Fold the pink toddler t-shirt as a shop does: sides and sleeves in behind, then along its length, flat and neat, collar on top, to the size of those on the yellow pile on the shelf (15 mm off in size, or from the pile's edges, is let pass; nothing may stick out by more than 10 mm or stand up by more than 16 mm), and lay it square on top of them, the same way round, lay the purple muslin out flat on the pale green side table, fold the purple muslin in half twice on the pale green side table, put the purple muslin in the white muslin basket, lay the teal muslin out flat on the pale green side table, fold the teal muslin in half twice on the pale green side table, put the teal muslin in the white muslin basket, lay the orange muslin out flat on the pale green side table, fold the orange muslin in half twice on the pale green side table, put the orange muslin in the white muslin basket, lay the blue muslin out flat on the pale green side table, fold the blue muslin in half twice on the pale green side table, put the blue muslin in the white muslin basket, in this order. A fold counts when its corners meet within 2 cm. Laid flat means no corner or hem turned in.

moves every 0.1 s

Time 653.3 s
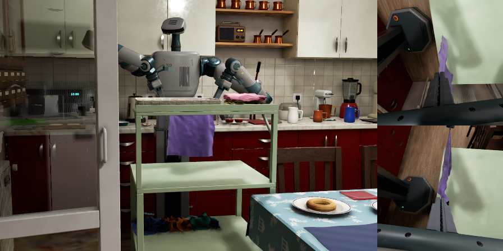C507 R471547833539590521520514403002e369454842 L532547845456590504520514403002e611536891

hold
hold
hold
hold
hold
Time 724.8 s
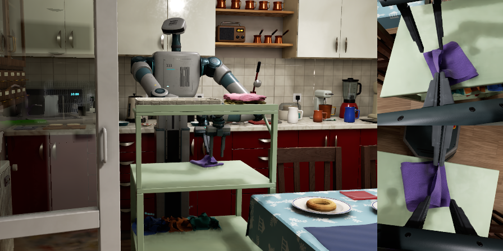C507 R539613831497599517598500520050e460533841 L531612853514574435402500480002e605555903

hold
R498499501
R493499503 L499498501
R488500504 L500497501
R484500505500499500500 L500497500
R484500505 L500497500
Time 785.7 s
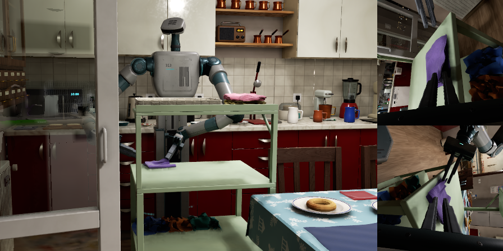C507 R433612831592540501538413468013e348562909 L470620839466545418479582554013e568555876

R500488502493501516500 L507499517499500500500e504503505
R500488501493501516500 L507499517e504504506
R501488501493501516500e483479497 L508499516e505504506
R503488500493501515500 L506496514e505503504
R504487499493501513500 L505493512e505501502
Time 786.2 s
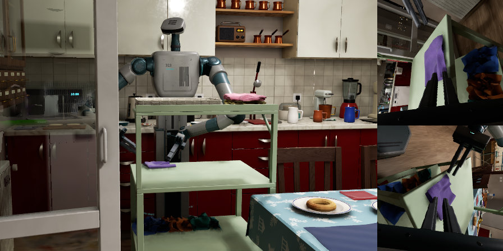C507 R433608832581559495556421475013e340553909 L472619845466545417479582553013e570557879

R505486498494501512500 L504491510e504499501
R506486497494501512500 L504490509e504498500
R506486497494501512500 L504490508e503498500
R506487497494501512500 L504490508
R506487498495501512500 L503489508
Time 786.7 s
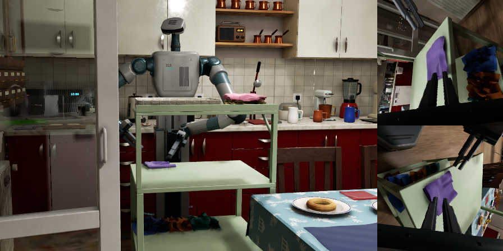C507 R435603830569571489569430481013e336547905 L474616849466545417479582553013e572556879

R505487498495501511500 L503490508
R504491500497501508500 L502492506
R503494500
R502497501499500502500
R501498501
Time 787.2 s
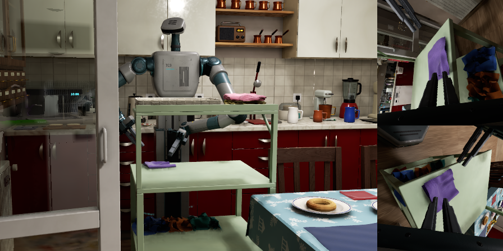C507 R436600829563577486575436482013e336546902 L474613850466545417479582553013e573556879

hold
hold
R500502507499506497540 L499500503499499499540
R500506514498511493540 L498501504498499498540e495511508
R499509520497515491540 L496502506497498497540e494516513
R498508522496517489540 L496503507497498497539e494518515
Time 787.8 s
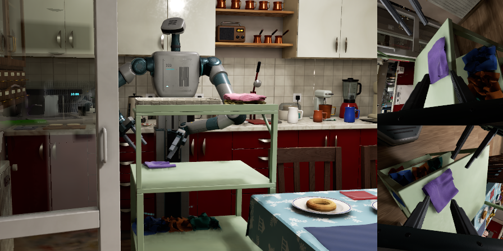C507 R436602832565573479569432477058e334546909 L473614851467544416480583552061e571559881

R498508522495517489535 L496503507496498496500e491515512
R499509522495517489500 L497503507496498496500
R499509521496517489500 L497503506496498496500
R499509521496517490500 L497503507497498496500
R498509521496518490500 L496503506497498496500
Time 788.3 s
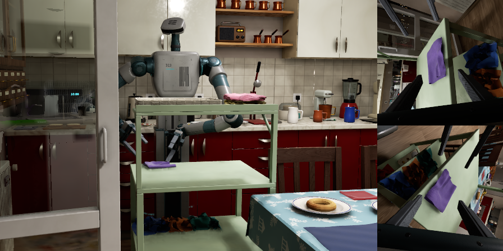C507 R435606841568561459551421467093e334550931 L472615853472541413483587547092e567564885

R499510521496518490500 L496504506497498496500e489514513
R502518517496518489500 L495509505496497496500e489519519
R505526512496519489500 L495514502495497495500e487520520
R508534508495519488500 L494519500494497494500e482518516
R510537505495519488500 L494520498494497494500e478515512
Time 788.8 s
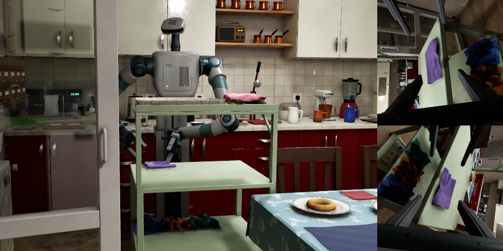C507 R436614847564548439529413461093e348560956 L469620854478538410487590541092e562571891

R510538505495519489500 L494521498495497494500e476513510
R510536503496519489500 L494520498495497494500
R509527495497514492500 L497515492
R509516484 L501510485
R509508475 L503505478499499499500
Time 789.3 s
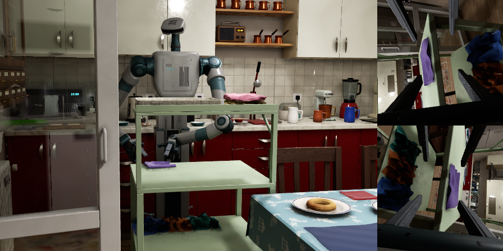C507 R440627846554536424508408462093e363570964 L468627852484534407492593535092e555575894

R509505471 L504504475
R509504471 L504504475e501492489
R508502472 L504503478e502491489
R506501481 L503501484
hold
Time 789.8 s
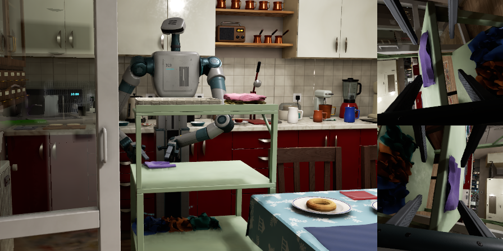C507 R443629834554536424507408462093e368576956 L469629842484533407493594535092e555572890

hold
R501499500
hold
hold
hold
hold
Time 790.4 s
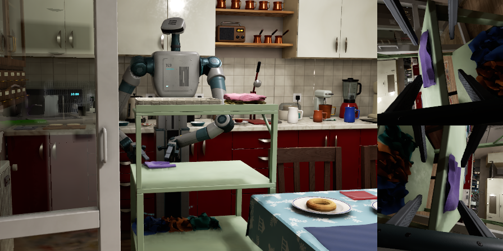C507 R443629833554536424508408462093e369577956 L469629841484533407493593535092e555572890

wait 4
R501503501 L501504501
R500507502 L501507502
R500510502500500501500 L500511503
R500511501 L500511503
R501510501 L500510502
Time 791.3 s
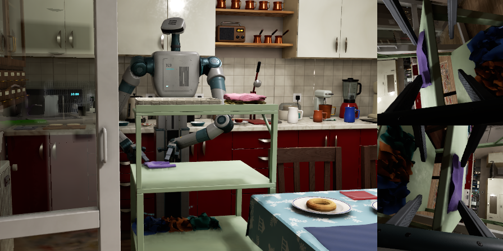C507 R443632834554536424508408462093e368577954 L469632842484533407493593535092e554573891

R501509501 L501509501
hold
hold
hold
hold
hold
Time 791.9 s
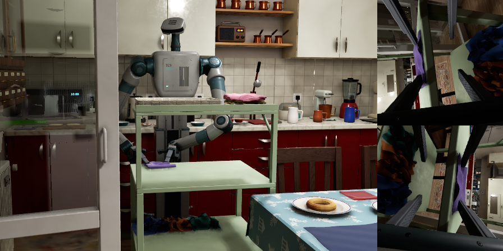C507 R443634834554536424508408462093e368577953 L469635842484533407493593535092e554574892

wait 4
R501500501 L500501501
R501501501 L500502501
hold
R500501501
hold
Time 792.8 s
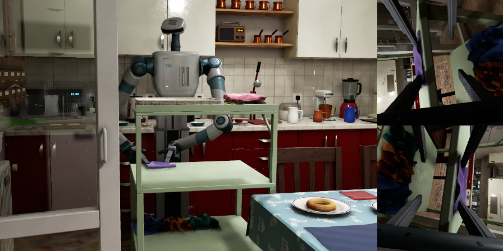C507 R443635834554536424508408462093e367577952 L469635842484533407493594534093e554574893

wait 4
L501500501501500500500
hold
hold
hold
R500501501 L501500502
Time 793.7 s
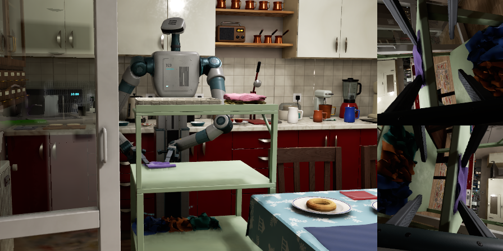C507 R443635834554536424508408462093e367577952 L469635842484533407493593535093e554574893

R500501504 L500500504
R499500507 L500500506
R499500510 L499500507
R498500511 L499500508
R498500512 L499500508e498501500
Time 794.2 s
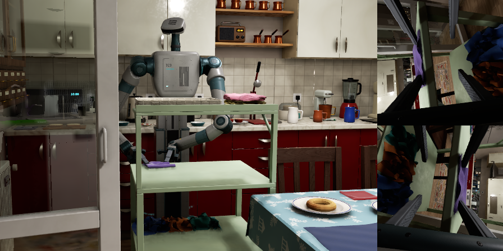C507 R442635836554536424508408462093e366576953 L468635844485533407493593535093e553574893

R498500511 L499500508
hold
R500500505 L500500504
hold
hold
hold
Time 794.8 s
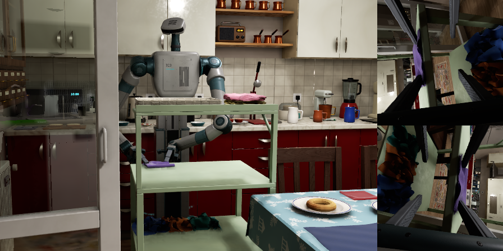C507 R442635838554536424508408462093e365575955 L468635845484534407493593535093e553575894

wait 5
R500500505 L501500503
R499500509 L500500506
R499500512 L500500508
R498500513 L499500509
R498500513 L499500510
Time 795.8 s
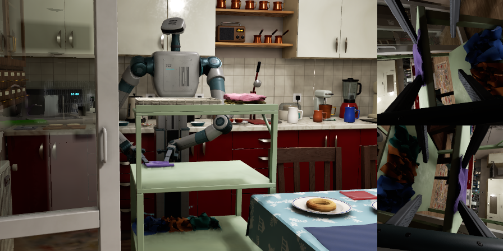C507 R441635841554536424508408462093e364573957 L468635847484534407493593535093e553575894

R498500513 L499500510
R498500513 L499500510
R498500512 L499500509
R499500509
L500500504
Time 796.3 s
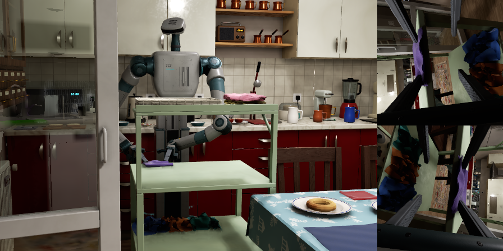C507 R440635845554536424508408462093e362571959 L467635850484534407493593535093e552577896

hold
hold
hold
R501495502501500500500 L501495501
R501489501 L501490501
R501482499501500499500 L501483499e505493491
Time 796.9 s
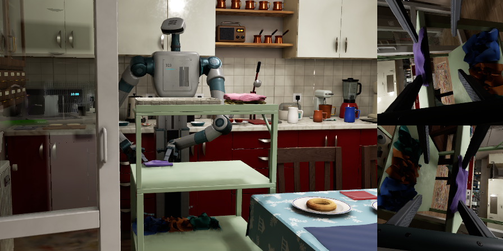C507 R440634846554537424508408462093e363571960 L467634851484534407493593535092e553576896

R501476496 L502477497e506491488
R502473494 L502474496e506490487
R502474494 L502475496
R502481496 L501481497
hold
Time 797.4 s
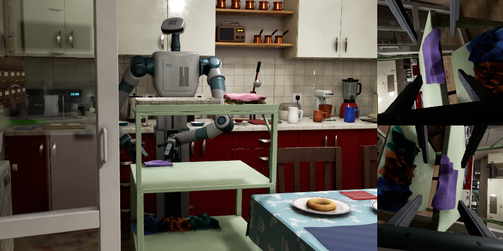C507 R441625844554537424508408461093e367572965 L468625849484534407493593536092e555573892

R501495500 L500496500
hold
hold
hold
R501499500495500500500 L501499501496500499500
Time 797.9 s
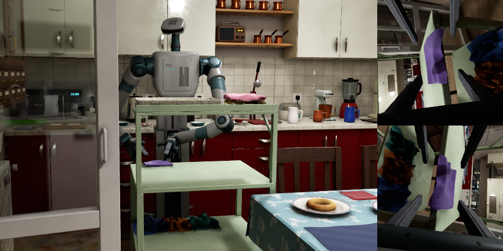C507 R441624843554536424507408461093e367572966 L467624849484534407493593535092e555573892

R501499500491500499500 L500499501492500499500e496508511
R501500500487501498500 L500499500488499498500e495513519
R500500500486501497500 L500499500487499497500
R500500501485502497500 L501499500487499497500
R500500501485502498500 L501499501487499497500e491512517
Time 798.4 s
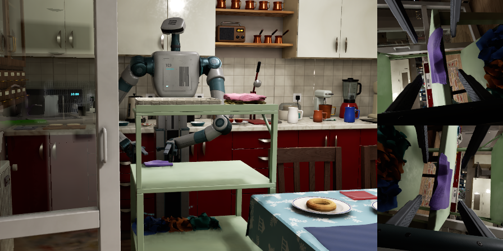C507 R441624843553521418504403478093e358569957 L467624848486519403496598520092e553577897

R501500501485502498500 L501499500487498497500e491514521
R501499501485501498500 L501500501487498497500
L501499501
R500499501494500499500
L500499501498500500500
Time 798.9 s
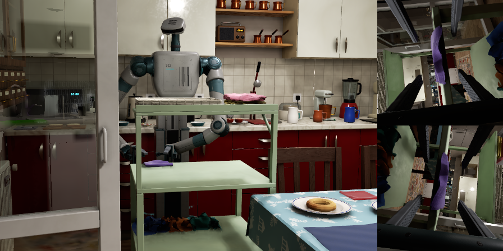C507 R441625843553507415502400493093e358571950 L467624848489507401498600507092e549581903

R501499501
hold
hold
R501499501500500500492 L500499501500500500492
hold
R501499501500500500492 L501499501500500500492
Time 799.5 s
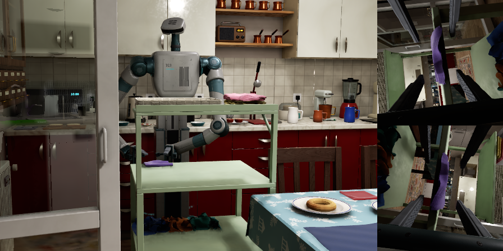C507 R441625843553506415502400493085e358571950 L467624848489506401498600507084e549581903

R501499501500500500492 L501499501500500500492
R501499501500500500492 L501499501500500500492
R500499501500500500492 L501499501500500500492
R500499501500500500492 L501499501500500500492
R500499501500500500492 L501499501500500500492
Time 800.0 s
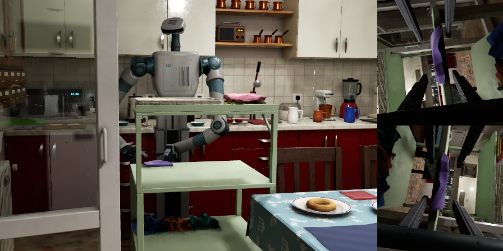C507 R441625843553507415502400493064e358571950 L467624848489507401498600507064e549581903

R501499501500500500492 L500499501500500500492
R501499501500500500492 L500499501500500500492
R501499501500500500492 L500499501500500500492
R501499501500500500492 L501499501500500500492
R501499500500500500492 L501499501500500500492
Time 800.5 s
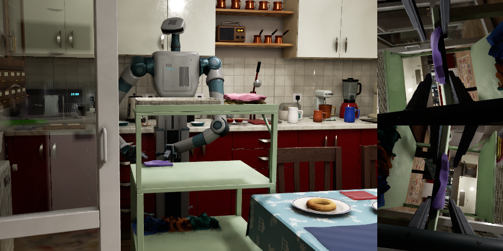C507 R441625843553507415501400493045e358571950 L467624848489507401499600507044e549581903

R501499500500500500492 L501500501500500500492
R501499500499500500492 L501500501499500500492
R501498500499500500492 L501500501499500500492
R501498500499500500492 L500499501500500500492
R501498500500500500492 L500499501500500500492
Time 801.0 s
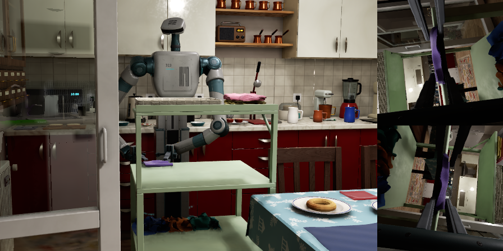C507 R441625843553507415502400493026e358571950 L467625848489506401499600507024e549581903

R501498500499500500492 L500498501500500501492
R501498500499500500492 L501499501500500500492
R501497500499500500492 L501499501500500500493
R501497499500500500494 L501499501500500500495
R501497499500500500496 L501499501500500500497
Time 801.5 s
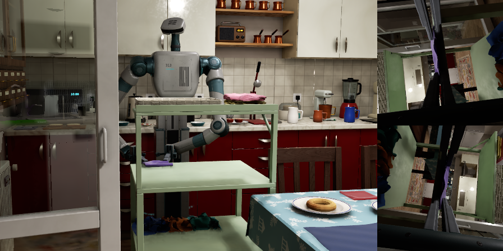C507 R441625843553507415502400493009e358571950 L467624848489507401499600507005e549581903

R501498499499500500497
R501498499499500500497 L501499501500500500497
hold
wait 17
R501487501501500500500 L500490504501500501500
R501476501503500501500 L500480505504500501500
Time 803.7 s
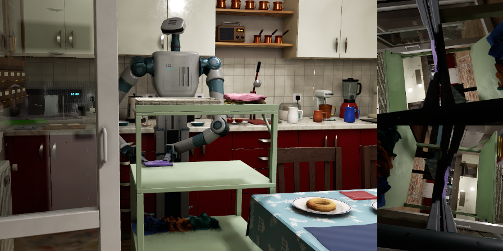C507 R441624843553507415502400492003e357570951 L467624848489507401499600507004e550581903

R502466494505500501500 L501470497506500502500
R504464486508500502500 L504465487508500502500e518485479
R505462478509500502500 L505462477509500502500
R506461474510500502500 L505461473510500502500
R506461474510500502500 L506462472510500503500
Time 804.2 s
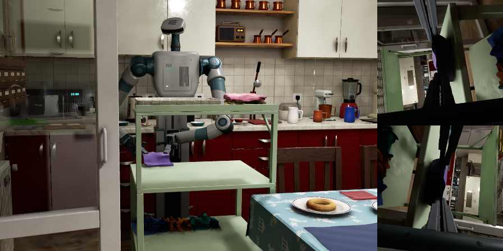C507 R442611837552517417504402482003e363571961 L468611843489518402496598519004e556575896

R506461475510500502500e571533519 L506461473510500503500e516478474
R505461475510500503500e567532502 L506461473510500503500e514476473
R504462474510501503500 L505461473510500502500e513475473
R503462472510501502500 L505460471509500502500e511475474
R504460471509501502500 L505458471508500502500e510474474
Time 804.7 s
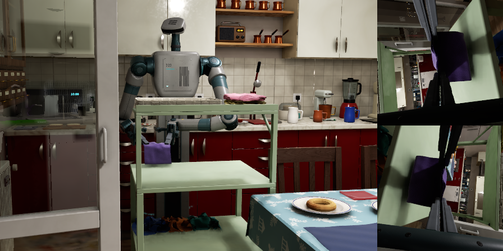C507 R444595826552530420507405469003e388584962 L470596832488532406493594533004e562566885

R504458471508500502500 L505457470507500502500e509473474
R505456470507500502500 L505456470507500502500e508471474
R505456470507500502500 L506456470507500501500e508470474
R505456470507500501500 L506456470507500501500e507469475
R506456470507500501500 L506456470507500501500e507469476
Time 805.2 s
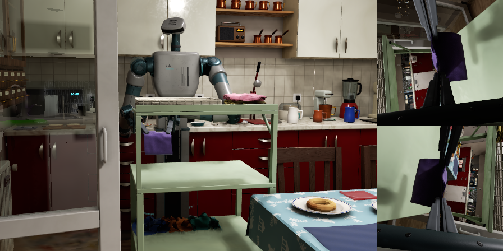C507 R446578813551540424509409459003e395590938 L472579819487541410491590542004e565555875

R506456470507500502500 L506456469507500502500e506467476
R506456470507500502500 L505456469506500502500
R506456470508500502500 L505456469506500502500
R505456470508500502500 L505456470507500502500
R505455471507500502500e503478418 L505455471507500502500
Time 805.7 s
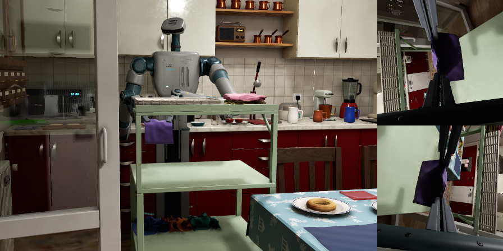C507 R448561800550549428510414449003e396588906 L474562806486549414489585551004e567542866

R503452478505500501500e503476427 L504452478
R502449485e504475436 L502449485
R501447491e501473443 L501447491501500500500
R500446493e491468445 L500445493
R500445494e476460446 L500445494
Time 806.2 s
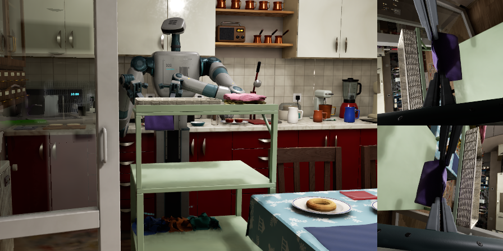C507 R449541793549552430511417446003e396578880 L475542799485553417488583555004e566528858

R500446494501499500500e463453448 L500446494
R500446494e457446451 L500447493
R500446494501499500500e457442455 L500446493501500500500
R500446494e464442458 L500446494
R500446494e470441462 L500445494
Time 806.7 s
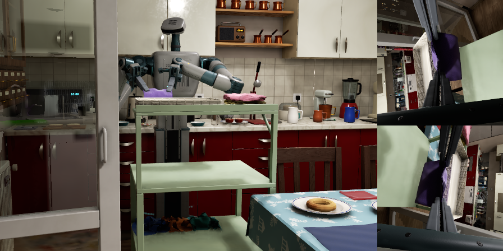C507 R448520790549553431512418445003e381557860 L475521795485554417489582556004e563514853

R500446494e475443466 L501446494
R500446493e479442469 L501447492
R501452484499500500500e484449474 L502453483498500500500
R503458474497500499500e494461479 L503459473497500500500
R505464465496500499500e504471481 L505464465495500500500
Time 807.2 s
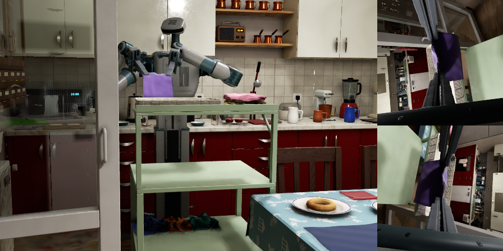C507 R448500784549553431512417445003e372535847 L475501790486554417489583555004e561501849

R506466461495500498500e512480482 L506465461495500500500
R506466461494500499500e515482482 L506466461494500499500
R506468460494500499500e516484484 L506468460494500499500
R507478456495500499500e517488486 L507479456
R508491451496500499500e519494489 L508491451496500500500
